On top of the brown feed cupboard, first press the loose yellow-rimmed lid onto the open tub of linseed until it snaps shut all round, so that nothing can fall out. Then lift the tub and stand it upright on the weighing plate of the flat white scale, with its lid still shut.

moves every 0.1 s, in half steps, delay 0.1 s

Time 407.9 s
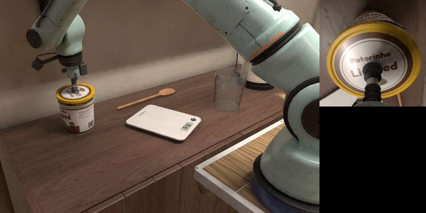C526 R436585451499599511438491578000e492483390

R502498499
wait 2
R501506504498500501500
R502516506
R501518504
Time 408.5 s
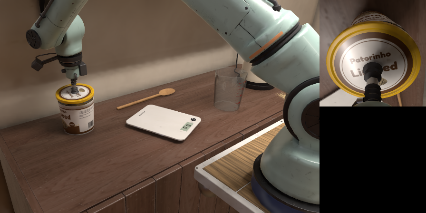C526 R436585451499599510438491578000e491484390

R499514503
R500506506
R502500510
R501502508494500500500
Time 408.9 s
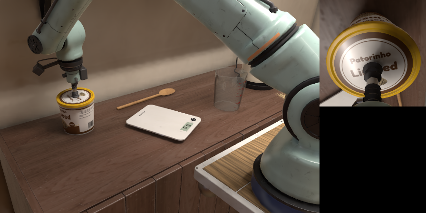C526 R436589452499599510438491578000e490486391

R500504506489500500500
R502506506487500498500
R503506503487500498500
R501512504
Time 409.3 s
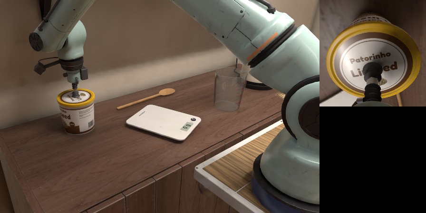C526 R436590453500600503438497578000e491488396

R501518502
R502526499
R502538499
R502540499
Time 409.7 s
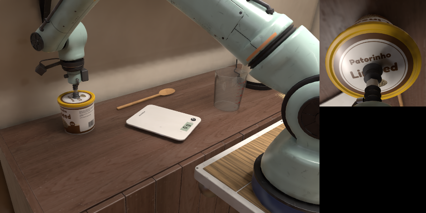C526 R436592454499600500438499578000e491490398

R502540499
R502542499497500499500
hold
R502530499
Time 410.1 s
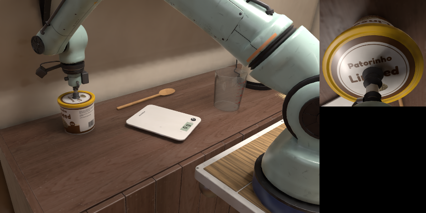C526 R436593454499600501438499578000e490491399

R502516499
R502500499
R502484499
R502468499
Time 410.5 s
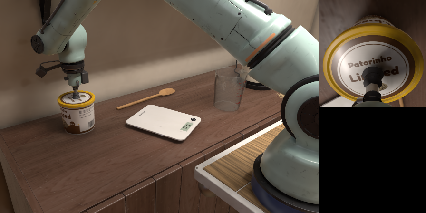C526 R436593454500600500438500578000e491491399

R503456501
R503462501
R502470499
R502482499
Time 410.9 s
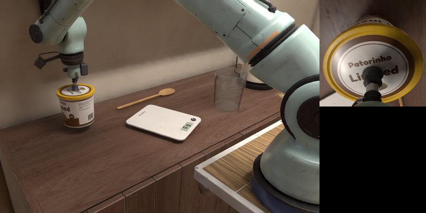C526 R436586454500600499438500578000e493488398

R502492499
hold
hold
R518490502
R536482504
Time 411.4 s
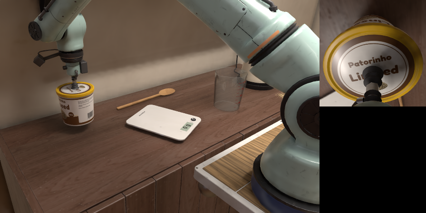C526 R436585454500600499438500578000e493487397

R557478509
R572478512
R586484513
R594492512
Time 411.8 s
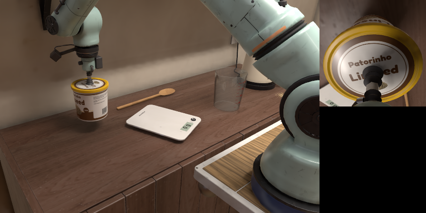C526 R449581456500600500438500578000e499480398

R601494514
R601496514
R599496515
R597496515
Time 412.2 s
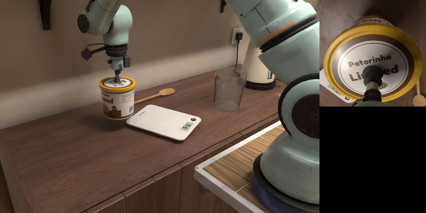C526 R471581459499600500438500578000e509471399

R599496515
R597500515
R588504514
R576508510
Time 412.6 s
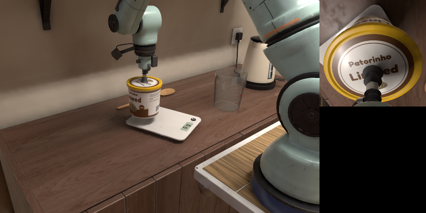C526 R492581462500600500438500578000e519466401

R556508507
R538508505
R520504503
hold
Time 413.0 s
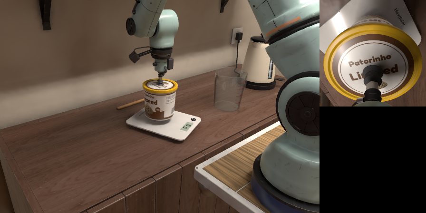C526 R503584464500600500438500578000e524465404

R502496499
hold
R502498499
R502508499
R502518499
R502518499
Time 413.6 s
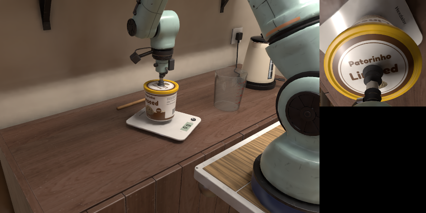C526 R503585464500600499438500578000e524466405

R500510500
R502502499
R502500499
hold
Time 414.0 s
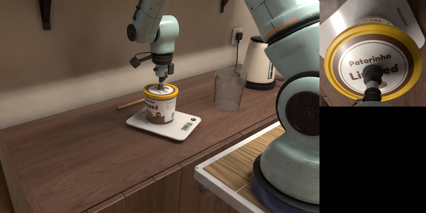C526 R503588464500600500438500578000e523467406

hold
R502500499500500500530
hold
hold
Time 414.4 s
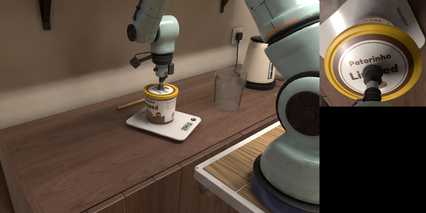C526 R503588464500600500438500578000e523467406

hold
hold
hold
R502496499
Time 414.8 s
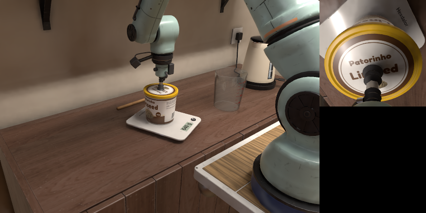C526 R503588464500600500438500578040e523467406

R502488499
R503470497
R506448493
R516436479
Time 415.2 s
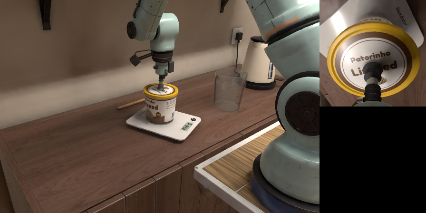C526 R503585464500600500438500578040e524465404

R527438458
R529450451
R523468459
R516482475
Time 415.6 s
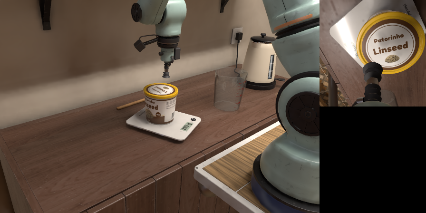C526 R507572456499600500438500578040e531456394

hold
hold
hold
hold
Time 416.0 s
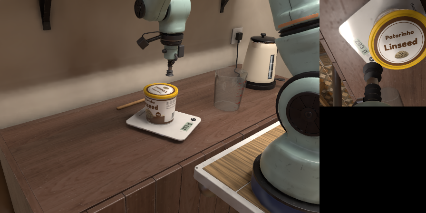C526 R509570453500600500438500578040e533454391

hold
hold
hold
hold
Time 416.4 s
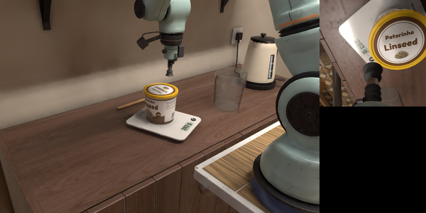C526 R509570453500600500438500578040e533454391

hold
hold
hold
hold
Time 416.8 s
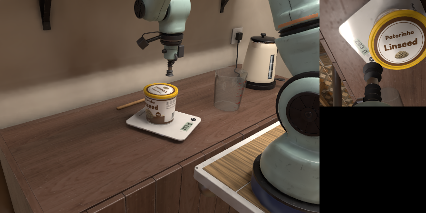C526 R509570453500600500438500578040e533454391

done
